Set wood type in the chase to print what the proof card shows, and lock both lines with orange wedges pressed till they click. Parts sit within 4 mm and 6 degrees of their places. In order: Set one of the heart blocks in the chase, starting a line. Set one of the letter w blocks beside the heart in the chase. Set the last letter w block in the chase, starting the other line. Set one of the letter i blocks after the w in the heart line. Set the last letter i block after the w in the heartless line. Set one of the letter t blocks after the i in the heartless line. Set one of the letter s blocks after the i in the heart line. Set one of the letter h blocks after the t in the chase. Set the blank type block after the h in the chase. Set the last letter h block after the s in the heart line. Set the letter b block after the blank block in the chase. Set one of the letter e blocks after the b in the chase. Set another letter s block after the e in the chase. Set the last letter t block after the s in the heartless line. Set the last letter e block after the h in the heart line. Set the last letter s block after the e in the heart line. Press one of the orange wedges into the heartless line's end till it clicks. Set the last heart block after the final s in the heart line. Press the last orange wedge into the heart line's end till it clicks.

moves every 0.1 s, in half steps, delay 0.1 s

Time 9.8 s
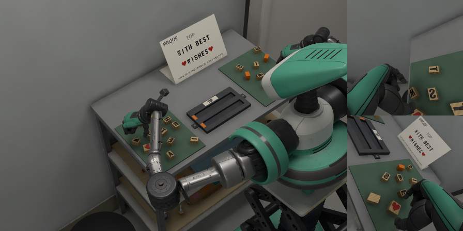C550 R606862609501600499408501539031t515515625i515578625m506543574r490541566l479539560e691844554 L450862527500600500591500459031t515485625i515422625m506457574r490460566l478461560e480814430

Rt500508499i500490499m500500498r500500497l500500498 L494506499t500492499i500510499m500500498r500499498l501500498
Rt500501500i500501500m500500501r500499500l500499500 Lt500499500i500499500m500500501r500499500l501500500
Rt500498500m500500501r500500501l500500501 Lm500500501r500500501
Rl500500501
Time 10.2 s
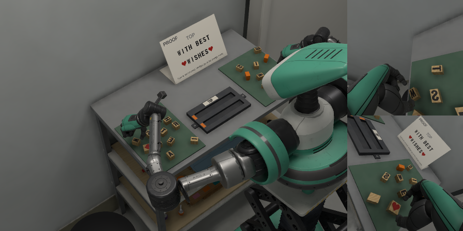C550 R607862609501600499408501539026t515518624i515576625m506543574r490540566l479539559e691844554 L449863527500600500592500460027t515482625i515424625m506457574r490460565l479461559e480814430

R498502496
R497506494
R495512491
R495520491
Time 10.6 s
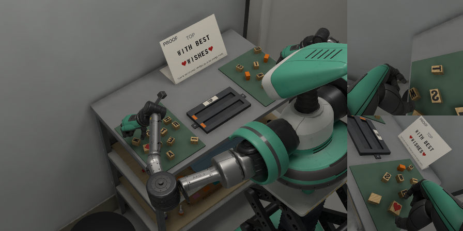C550 R606864608501600500408501539029t515516624i515577625m506543574r490540566l478539560e691845554 L449863527500600500592500460028t515483625i515423625m506457574r490460566l479461560e480814430

R495526491 L500500500
R498530496
R500524500
R500518500
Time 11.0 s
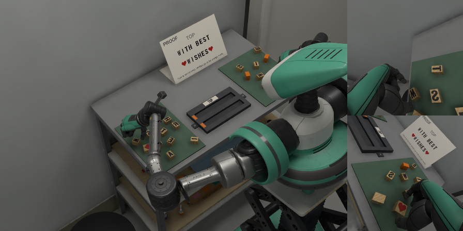C550 R605869607501600499408501539029t515516624i515577625m506543574r490540566l478539560e691846552 L449863527500600500592500460028t515483625i515423625m506457574r490460566l479461560e480814430

hold
R500504500
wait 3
Rt500506500i500495500
hold
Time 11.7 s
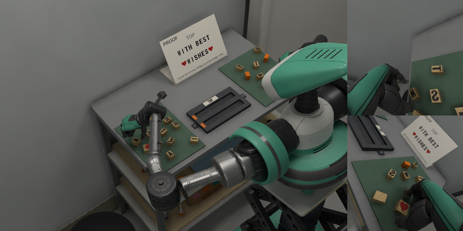C550 R605870607501600499408501539027t515518625i515576625m506543574r490540566l478539560e691847551 L449863527500600500592500460028t515483625i515423625m506457574r490460566l479461560e480814430

Rt500506500i500495500
Rt500505500i500495500
Rt500504500i500495500
Rt500504500i500495500
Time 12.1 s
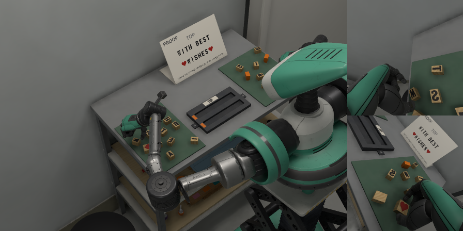C550 R605870607501600499408501539018t515524625i515570626m506543574r490540566l478539560e691847551 L449863527500600500592500460028t515483625i515423625m506457574r490460566l479461560e480814430

Rt500505500i500495500
Rt500505500i500495500
Rt500503499i500497499
Rt500508498i501492498m500500498r500500498l501500498
Rt501513496i502487496m500500497r500500497
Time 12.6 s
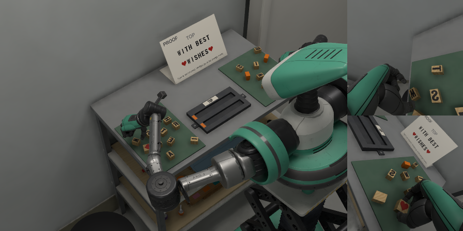C550 R605870607501600499408501539013t515527625i515567626m506543574r490540566l479539559e691847551 L449863527500600500592500460028t515483625i515423625m506457574r490460566l479461560e480814430

Rt501514496i502486496m500500497l501500497
Rt501515496i502485496m500500497r500500497
Rm500500497r500500497l501500497
Rm500500497r500500497
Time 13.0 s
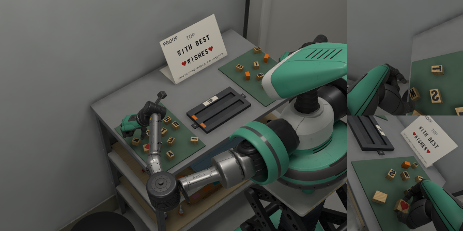C550 R605870607501600499408501539012t515528624i516566625m507544570r490540562l479539556e691847551 L449863527500600500592500460028t515483625i515423625m506457574r490460566l479461560e480814430

Rm500500497r500500497l500500498
Rm500500497r499500497l500500498
R500498500
R500490500m500500497r500501498l500501498
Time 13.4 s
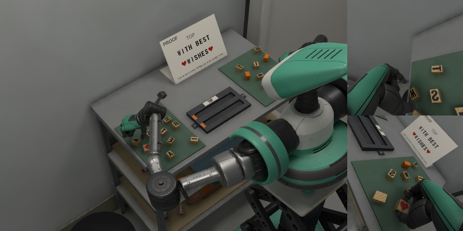C550 R605870607501600499408501539012t515528624i516566626m507544566r490540559l479539553e691847551 L449863527500600500592500460028t515483625i515423625m506457574r490460566l479461560e480814430

R500480500
R500464500
R498454498500502500500m500501499r499501499l500501499
R480460496500506500500
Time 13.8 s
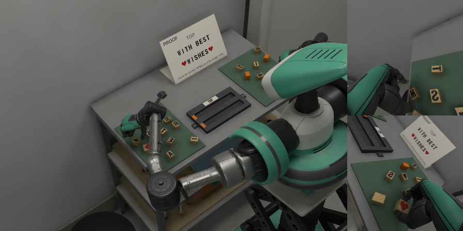C550 R605865607501600500408501539012t515528624i516566626m507544564r490541557l479540552e691845553 L449863527500600500592500460028t515483625i515423625m506457574r490460566l479461560e480814430

R457474491500510500500
R429484484500514500500t502515496m500501499r500502499l500501499
R414488476500518500500
R409490469500520500500e468456571
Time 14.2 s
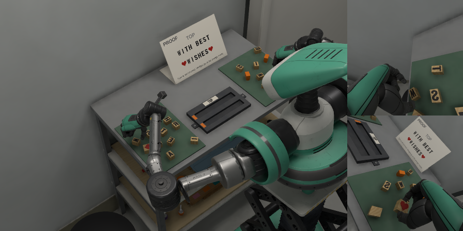C550 R595860605501600499411501546012t515528624i516566626m507545563r490543556l478542551e689837564 L449863527500600500592500460028t515483625i515423625m506457574r490460566l479461560e480814430

R408494463500522502500e437512559
R405496455502524502500e406558548
R396498440502526502500e384570543
R394500425500530500500e367560539
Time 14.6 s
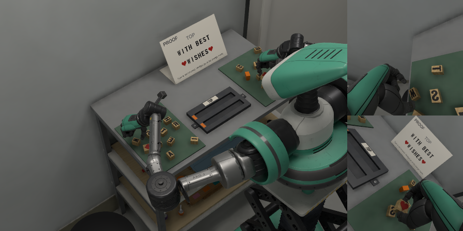C550 R577859597501600499420501560013t515528624i516566626m507545562r490543556l478542550e672843575 L449863527499600500592500460028t515483625i515423625m506457574r490460566l479461560e480814430

R396506409500530500500e356558528
R405510400502530500500
R424514411502526500500
R449514434500518502500
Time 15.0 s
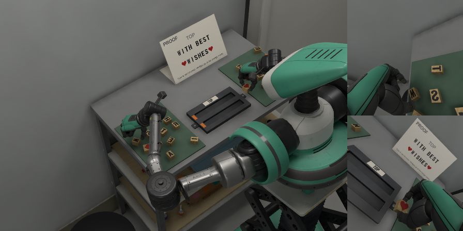C550 R557861579501600500434501575013t515528624i516566626m507545562r490543556l478542550e644854578 L449863527500600500592500460028t515483625i515423625m506457574r490460566l479461560e480814430

R474512461500510502500
hold
hold
R500500500
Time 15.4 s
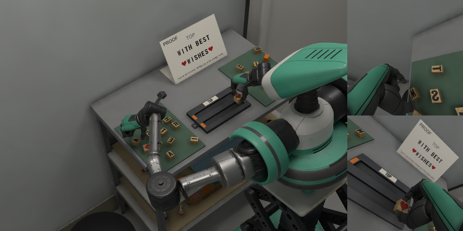C550 R552863573500600500439500579013t515528624i516566626m507545562r490543556l478542550e638856576 L449863527500600500592500460028t515483625i515423625m506457574r490460566l479461560e480814430

hold
R500502500 L500502500t500496500i500503500
R502510502 L500510500t500494500i500505500
R502520504 L502522502t500494500i500505500
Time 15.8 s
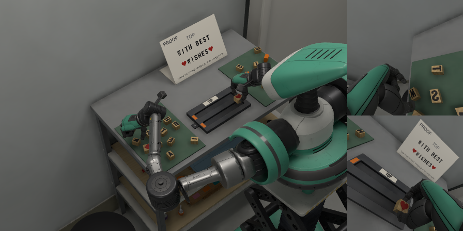C550 R552864573500600500439500579013t515528624i516566626m507545562r490543556l478542550e639856576 L449864527500600500592500460024t515480625i515425625m506457574r490460566l479461560e480814430

R502522504 L502532502t500495500i500505500
R502520502 L500534502t500495500i500505500
R502518500 L500526500t500495500i500505500
R502518500500502500500 L500514500t500495500i500505500
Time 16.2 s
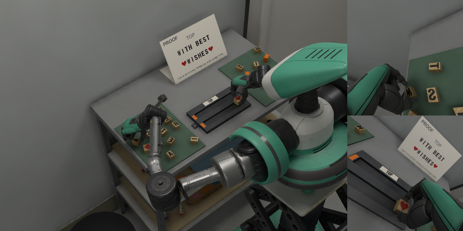C550 R552868573500600500439500579013t515528624i516566626m507545562r490543556l478542550e641857575 L449870527500600500592500460016t515474625i516431626m506457574r490460566l479461560e480816431

R504512502 Lt500495500i500505500
R504506502 Lt500497499i500504499
R504500502 Lt500491497i501509497m500500498r500500498l500500498
R504500502 Lt501486496i502514496m500500497r500500497
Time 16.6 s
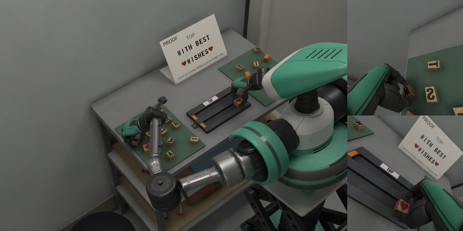C550 R552870574500600500440500580013t515528624i516566626m507545562r490543556l478542550e643857575 L449871527500600500592500460013t515472625i515433626m506457574r490460566l479461560e480816431

Lt501485496m500500497r500500497l500500497
Lm500500497r500500497
Lm500500497r500500497l501499498
Li501514496m500500497r500500497l501499498
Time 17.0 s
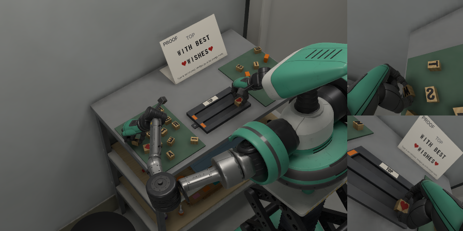C550 R553870574500600500440500580013t515528624i516566626m507545562r490543556l478542550e643857575 L449871527500600500592500460011t515471624i516433625m507456570r490460562l479460556e480816431

Lm500500497r500500497l500499498
Rt501507498i500493498 L500496500
Rt500501500i500499500 L500486498m500500497r500499497l500500498
Rt500499500i500501500 L500472500
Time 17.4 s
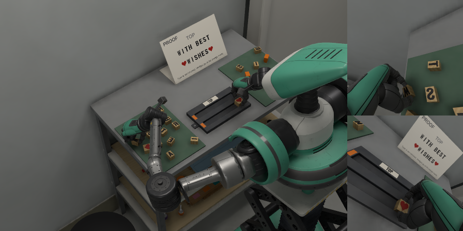C550 R553870574500600500440500580014t515527624i515566625m507545562r490543556l478542550e643857575 L449870527500600500592500460011t515471624i515434625m507456566r490460558l479459554e480816431

Rt500499500i501502500 L502458500m500500497l500499498
Rt500498500i500502500 L509456505500508500500
R500498500t500498500i500503500 L521468508500522500500m500499498r499499499l500499499
R500486500t500492500i500509500m500499504r500498503l500499503 L544484519498546498500
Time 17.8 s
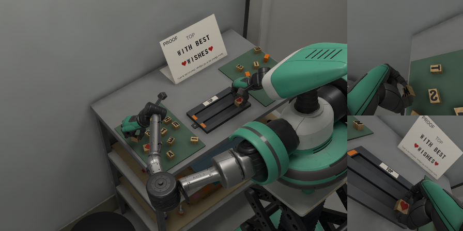C550 R553870574500600500440500580017t515525625i516569626m507545562r490543556l478542550e643857575 L451862528500600500589500454012t515471624i515434625m507456563r490459557l478458552e480814430

R500468500t500491500i500511500m500499506r500499503 L569488530498574498500
R505460507500492500500i500506500m500500506r500498506l501498506 L586488538500592500500r500498499l500500499
R512466518500480500500t500497500m500500506r500499504l501499503 L592490539502598500500
R528476539500460498500i499499500m500499505 L592494541500598498500
